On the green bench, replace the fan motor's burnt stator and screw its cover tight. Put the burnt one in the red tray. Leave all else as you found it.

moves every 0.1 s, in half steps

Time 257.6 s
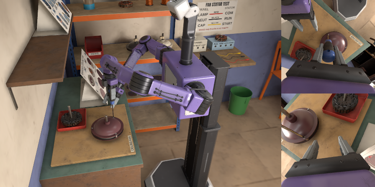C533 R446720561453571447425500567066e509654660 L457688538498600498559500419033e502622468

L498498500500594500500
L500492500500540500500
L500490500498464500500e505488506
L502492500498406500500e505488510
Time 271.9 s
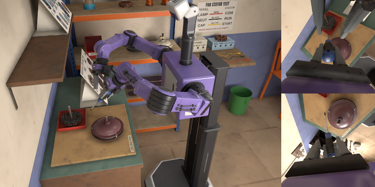C533 R446667525494585448570541559052e481633630 L451672515440578517570541559033e521619431

hold
R502502500
hold
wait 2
R499514492
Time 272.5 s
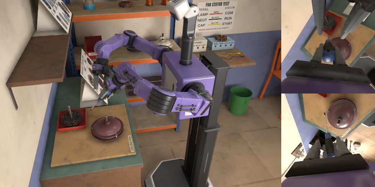C533 R446667525494585448570541559052e481633630 L451672515440578517570541559033e521619431

R497528482
R496540474
R496540474500500502500
R496538476
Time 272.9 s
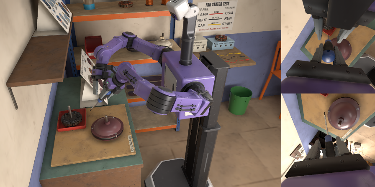C533 R445674521493585448570541559052e479635628 L451672515440578517570541559033e521619431

R498534480
R499530482
R499526484
R499518488
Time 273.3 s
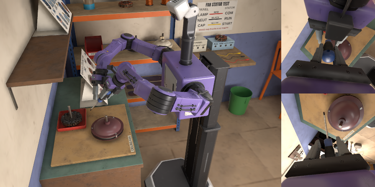C533 R445679517493585448569541559052e477637625 L451672515440578517570541559033e521619431

hold
hold
hold
R502500502500502500460
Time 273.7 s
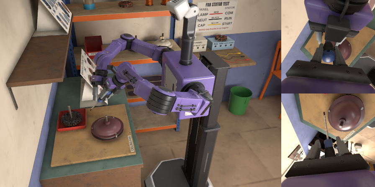C533 R445680517493585448569542559050e477637625 L451672515440578517570541559033e521619431

R500500500500502500460
R500500500500500500465
hold
hold
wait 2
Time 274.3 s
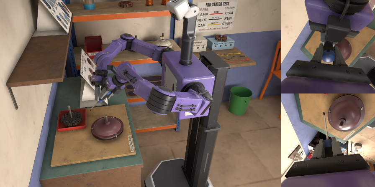C533 R445680517493585448570542559027e477637625 L451672515440578517570541559033e521619431

hold
L500500500500500500518
hold
hold
hold
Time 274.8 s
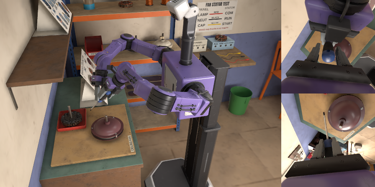C533 R445680517493585448570542559027e477637625 L451672515440578517570541559051e521619431

L508490497
L523472494
L539450487
R502498500 L554434482502498500500
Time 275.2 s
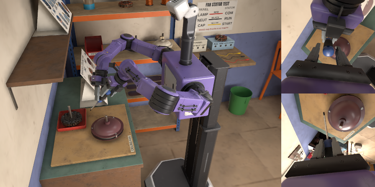C533 R445680517493585448570541559027e477637625 L454668514440578517570541559051e523617429

R501504510504496504500 L551438466506492498508
R502516526509490511500 L539458445514482497500
R500532548518480520500 L518486427520472496514
R498548568526472528500 L503508420525466494500
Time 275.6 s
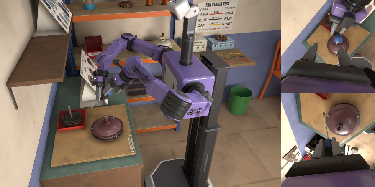C533 R445682521491587452564542564027e478637627 L461659506439577517565536567067e533617421

R497556582531466535500 L494520421525464494508
R499560590535462539500 L492524421525466494500
R498560594537460539500 L492524423524466496507
R498560594537460539500 L492524421524466496500
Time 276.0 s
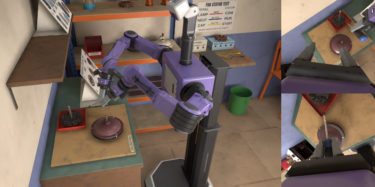C533 R445693536480592467538539584027e482636634 L460663492438577516549522584082e541625413

R498560592537460539500 L492524421524464496507
R496560592537462539500 L492524421525466494500
R496560592537462539500 L492522427522468496505
R497560590537462539500 L493520437520472496500
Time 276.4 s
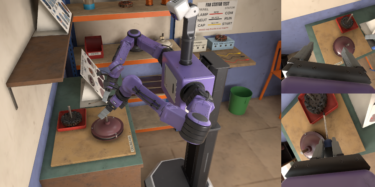C533 R444704553464591481508524597027e488636642 L458667478437576515531507595094e549632407

R497564584533462537500 L496514455514478497500
R498572576531466535500 L498506476
R499582558524474526500
R499586534515486517500
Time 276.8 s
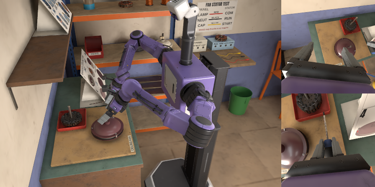C533 R444718567448585489483502598027e493641648 L458669472437576514522500598094e552635406

R501584514 L500500500
R500572504502498502500
R502558500
R502544500
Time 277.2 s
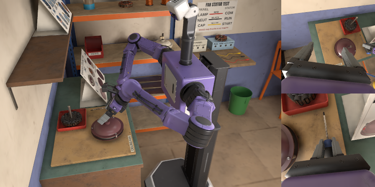C533 R444730568447584490481500598027e490645646 L457669472437576514522500598094e552635406

R502530500
hold
R500504500
hold
hold
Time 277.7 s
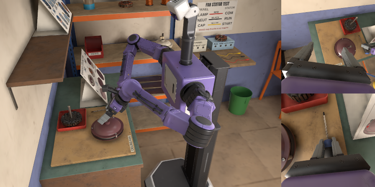C533 R444733568446584490481500598027e489646645 L458669472437576514522500598094e552635406

R500502500500500500525
hold
hold
hold
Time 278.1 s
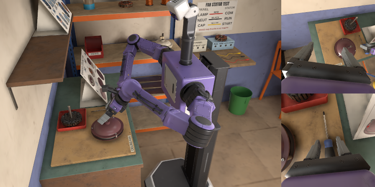C533 R444734568446584490481500598052e489646645 L458669472437576514522500598094e552635406

R500486500
R500464500
R500434500
R500412498500500500503
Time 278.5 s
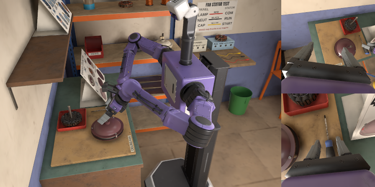C533 R444726568446584489481500598052e491644647 L457669472437576514522500598094e552635406

R498396498500500500515e528474520
R498388494e527472518
R497384492500500500518e523468512
R495382490e518464505
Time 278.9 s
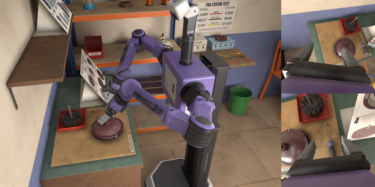C533 R444706567446584489481501598085e496639650 L458669472437576514522500598094e552635406

R495392490500500498509e512466499
R497410492e508472497
R498440494e504480496
Re502490498
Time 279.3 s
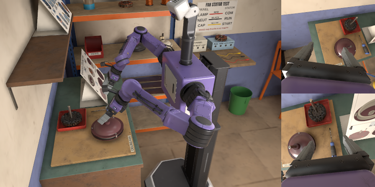C533 R443692566447584489481501598094e498634651 L458669472437576514522500598094e552635406

R498490498
hold
hold
hold
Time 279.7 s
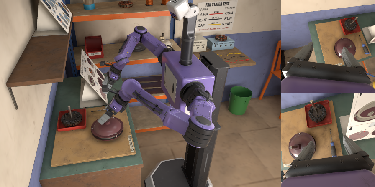C533 R443691565447584489481501598094e498633650 L458669472437576514522500598094e552635406

hold
hold
hold
hold
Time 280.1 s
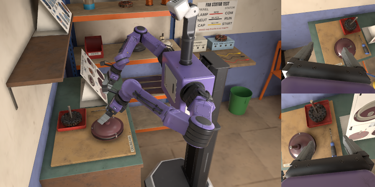C533 R443691565447584489481501598094e498633650 L458669472437576514522500598094e552635406

hold
hold
hold
hold
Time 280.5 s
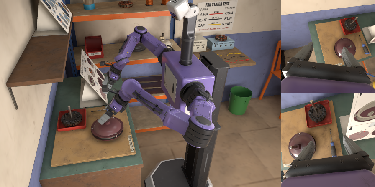C533 R443691565447584489481501598094e498633650 L458669472437576514522500598094e552635406

done
